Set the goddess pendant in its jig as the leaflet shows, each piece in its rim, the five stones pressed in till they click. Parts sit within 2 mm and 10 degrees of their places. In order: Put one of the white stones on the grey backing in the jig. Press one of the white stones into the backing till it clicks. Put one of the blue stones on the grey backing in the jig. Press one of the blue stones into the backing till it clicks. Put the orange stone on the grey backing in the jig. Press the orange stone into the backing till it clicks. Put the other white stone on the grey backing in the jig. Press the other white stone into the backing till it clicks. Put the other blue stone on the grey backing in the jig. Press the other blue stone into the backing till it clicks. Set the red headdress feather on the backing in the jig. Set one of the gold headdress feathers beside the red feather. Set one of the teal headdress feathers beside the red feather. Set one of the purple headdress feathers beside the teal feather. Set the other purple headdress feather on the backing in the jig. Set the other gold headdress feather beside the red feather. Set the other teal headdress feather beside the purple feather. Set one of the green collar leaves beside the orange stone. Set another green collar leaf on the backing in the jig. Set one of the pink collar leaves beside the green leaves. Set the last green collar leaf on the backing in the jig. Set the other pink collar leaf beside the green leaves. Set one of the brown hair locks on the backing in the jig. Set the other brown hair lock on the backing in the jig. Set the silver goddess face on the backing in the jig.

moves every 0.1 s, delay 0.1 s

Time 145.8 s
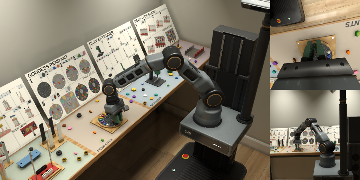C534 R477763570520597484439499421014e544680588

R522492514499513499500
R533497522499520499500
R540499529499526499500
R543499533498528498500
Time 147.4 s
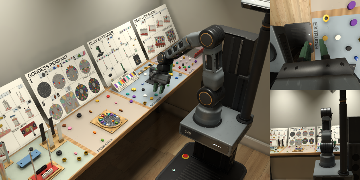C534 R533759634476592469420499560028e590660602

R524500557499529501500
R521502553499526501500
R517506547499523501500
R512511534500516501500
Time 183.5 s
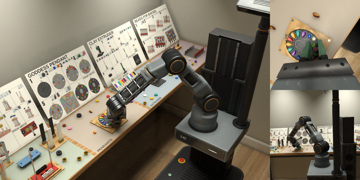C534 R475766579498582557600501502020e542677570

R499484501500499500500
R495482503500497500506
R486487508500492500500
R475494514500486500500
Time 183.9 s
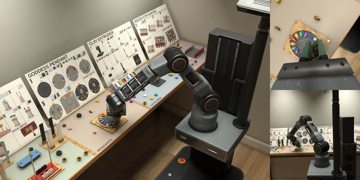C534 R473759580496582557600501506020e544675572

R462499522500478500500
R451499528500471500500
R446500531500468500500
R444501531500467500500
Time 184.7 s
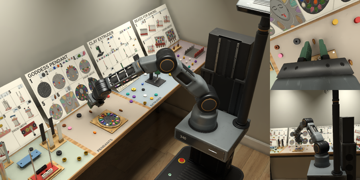C534 R435760601458582538569501573026e532685584

R491512504500494501500
R497508501
R500506500
R500504500
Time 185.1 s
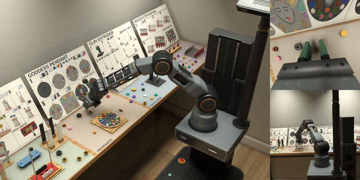C534 R432765602455582535563501578026e530687585

R500502500
R500501500
hold
hold
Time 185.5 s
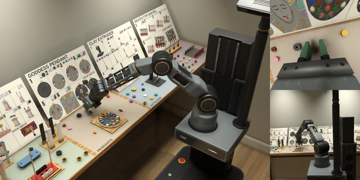C534 R432766603455582535563501578026e530687585

hold
R500503499500500500492
R501506499
R501508499
R500507500
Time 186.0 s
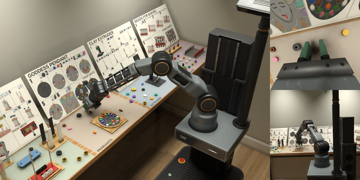C534 R432768602455582535563501578020e529688585

R500505500
R500503500
hold
hold
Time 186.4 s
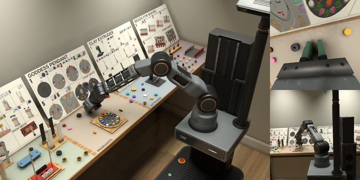C534 R432770602455582535563501578018e529688585

R500500500500500500491
hold
hold
hold
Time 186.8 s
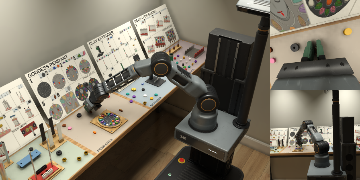C534 R432770602455582535563501578010e529688585

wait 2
R500495500
R500489500
R502480500500503500500
R504475499500508500500
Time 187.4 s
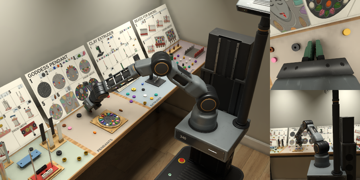C534 R432767602455582535563501578010e530687585

R508478498500516500500
R512486497500524500500
R515493496500530500500
R518498495500534500500
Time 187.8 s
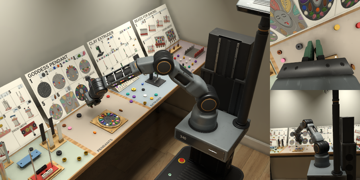C534 R436758601466582546582502558010e531686581

R519500494500536499500
R519501493500536499500
R520501493500536499500
R520501492500536500500
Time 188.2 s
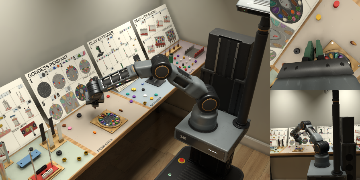C534 R444758599494583556600501509010e526692578

R519500492500536500500
R519501491500536499500
R519501491500536499500
R519501490500536499500
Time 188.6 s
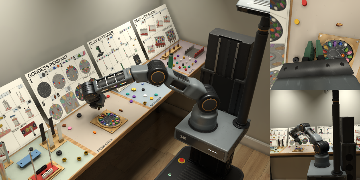C534 R452758595524583551590501457010e522698578

R519500490500536499500
R518501490500536499500
R518501489500536500500
R517500488499536500500
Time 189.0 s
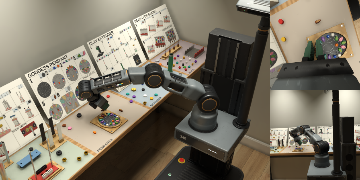C534 R460758591547582532556500417010e520702581

R517500488499536500500
R515500488499536500500
R515500488499536499500
R514500488500535500500
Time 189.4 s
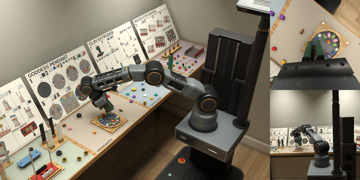C534 R468758585557582499499500400010e522698585

R513501489500532500500
R511502491499528500500
R507507494499520500500
R504511496500513500500
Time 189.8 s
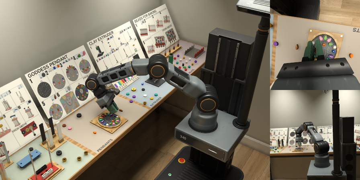C534 R473759581552582478462499408010e527691588

R501511498
R500508500
R500504500
hold
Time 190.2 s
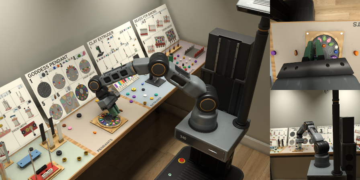C534 R473763580551582474455500411010e526692589

hold
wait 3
R500503499
R499506499500501500500
R499507499
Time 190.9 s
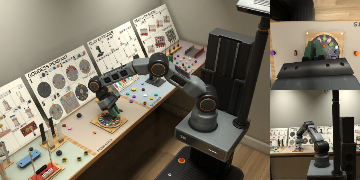C534 R473764580551582474455500411010e526692588

R500505500
R500503500
R500502500500500500503
hold
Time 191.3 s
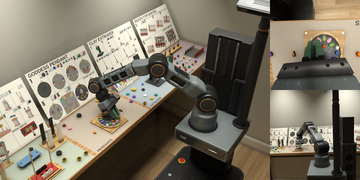C534 R473766580551582473454500411010e526693589

R500501500
hold
hold
hold
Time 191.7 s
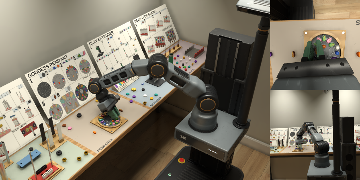C534 R473766580551582473454500411013e525693589

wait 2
R500495500
R500489500
R501483502
R502481505500501500514
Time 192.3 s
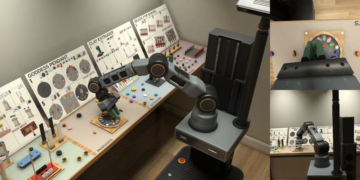C534 R473762580551582473454500411013e527691589

R505486516500503500500
R508494527500505500500
R512501538500506500500
R513505541500507500500
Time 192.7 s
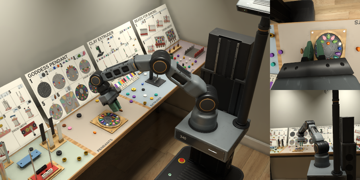C534 R475758589549582471449499414018e530688594

R510510533500506500500
R507514522
R503513510501501500500
R501509503
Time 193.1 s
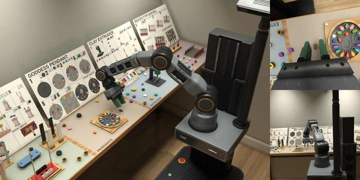C534 R479763601547582467444499417027e531688599

R500505500
R500503499
R500502500
hold
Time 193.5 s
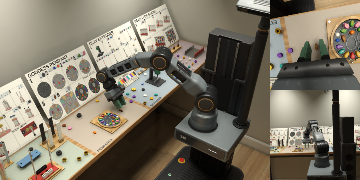C534 R479765601547582468443500418027e530689599

hold
hold
R500504499499500500492
R500508500
R500509500500501499500
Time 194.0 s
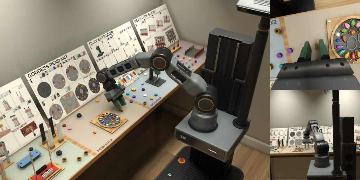C534 R479767601547582467443499418027e530690600

R500507500
R499505500500500500500
R500503500
R500501500
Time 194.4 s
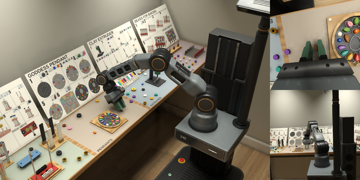C534 R479769601547582467443500418019e529691600

hold
R500500500500500500490
hold
R500500500
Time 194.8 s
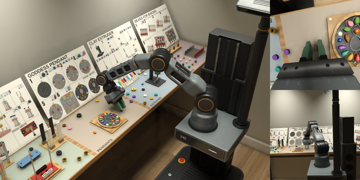C534 R479770601547582467443500418016e529691600

hold
hold
hold
R500495500
R500489500500499500500
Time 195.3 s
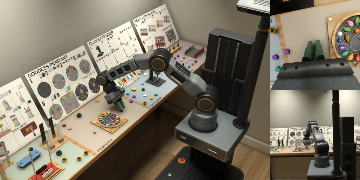C534 R479768601547582467443500418010e529691600

R500481499500496500500
R499476497500492500500
R498478495500484500500
R498485494500476500500
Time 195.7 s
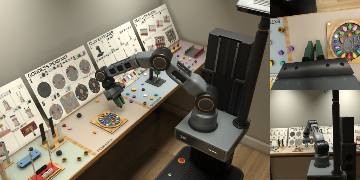C534 R479760601551582473454499411010e530688597

R496493492500470500500
R495498492501466500500
R495501491501465499500
R494500491500464500500
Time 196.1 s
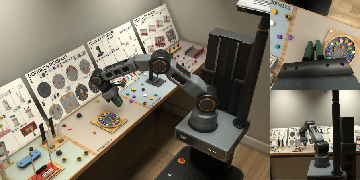C534 R477759597557582501501500400010e528690590

R493500491500464500500
R493500491500464500500
R493500491500465500500
R492499491500465500500
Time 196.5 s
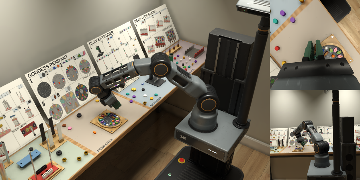C534 R474759593549582530552500415010e529688582

R491500490500465500500
R490500490500465500500
R490500490500465500500
R490500489500464500500
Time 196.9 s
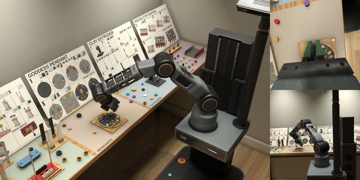C534 R470759588524582552591500458010e533684576

R490500488500464501500
R490499487500464501500
R490499487500465500500
R489500486500465500500
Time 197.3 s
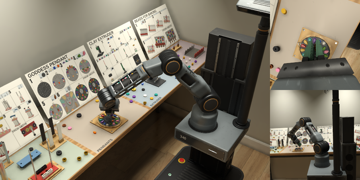C534 R466759583497582557600501504010e540678572

R489500486500465500500
R490500486500465500500
R492501487499468500500
R493502488499473500500
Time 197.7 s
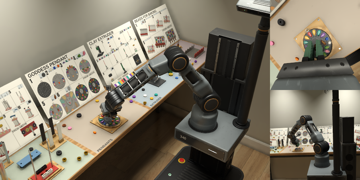C534 R462759578470582548585501552010e546674572

R495507491500481500500
R497511494500488500500
R498511497
R499508500
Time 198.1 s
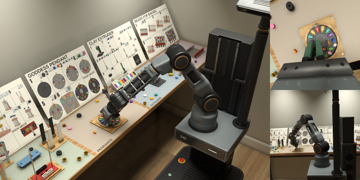C534 R460762575461582541573501568010e547673572

R500504500500500501500
R500501500
hold
hold
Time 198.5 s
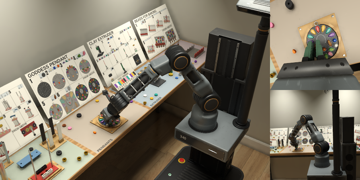C534 R460764575460582541573501568010e546674572

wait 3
R501503500499500499500
R501505500499501499500
R500506501
R500504500
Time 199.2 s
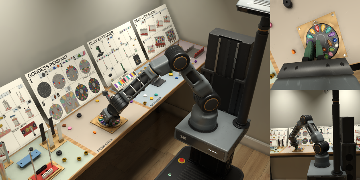C534 R460765575461583541573501568010e545674572

R500503500
R500502500500500500503
hold
hold
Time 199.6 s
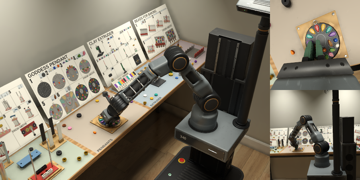C534 R460766575461582541574501568013e545675572

hold
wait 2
R500495500
R500489500
R500480502
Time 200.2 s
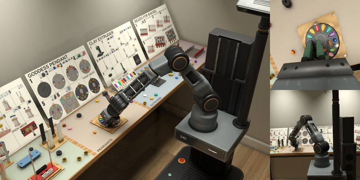C534 R460764575461582541574501568013e546674572

R501473505500501500530
R504473516500503500500
R507479528500505500500
R511488543500508500500
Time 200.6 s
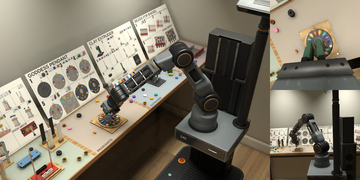C534 R462753584463582543577501564026e552670576

R514495554500510500500
R516499560500511500500
R518500562500512500500
R519500561501512500500
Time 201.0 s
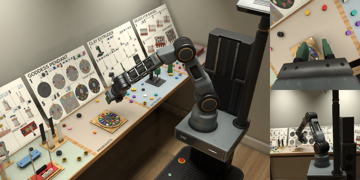C534 R468752606470583547585502552043e555667584

R520500561501512500500
R520500561500512500500
R520500560500512500500
R521500559501512500500
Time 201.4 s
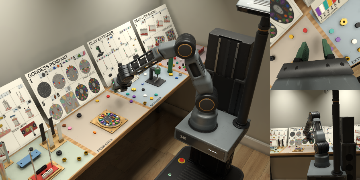C534 R476752633478583552593502536043e557667591

R522500559501512500500
R523500558501512500500
R523500558501512500500
R524500558500512499500
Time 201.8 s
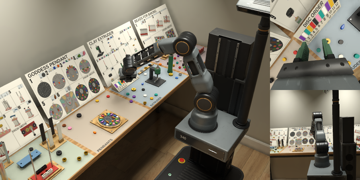C534 R486752658488582555598502519043e557668599

R525500556500512500500
R526500556501512500500
R526500556501511500500
R526500555501511500500
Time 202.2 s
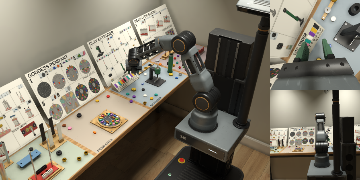C534 R496752682498582557600501502043e557671609

R527500554501512500500
R528500553500512500500
R529500553500512500500
R530500553501512500500
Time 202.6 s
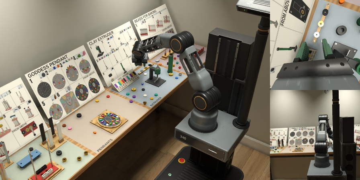C534 R508752705508583556599502484043e557677621

R530500552501512499500
R531500551501511499500
R532501551501511500500
R533504551500512500500
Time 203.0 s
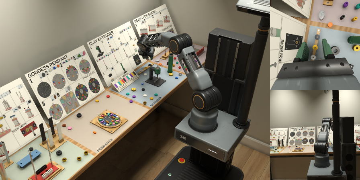C534 R521752728517582554595501468043e557687634

R532508549500512500500
R529514544501510500500
R526520537501509500500
R518522526501506500500
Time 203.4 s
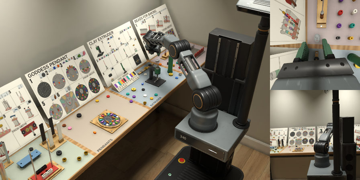C534 R534758747526583550588501453043e559703647

R511521516501504500500
R505515507
R501510503
R499505500
